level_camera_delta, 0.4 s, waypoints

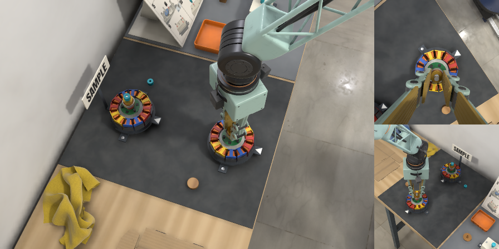R 72 1013 499, 0 100 0, 44 0 -90, 27. Camera 1131, -4 89 45, 100 5 0

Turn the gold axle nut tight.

R500500500500504500510
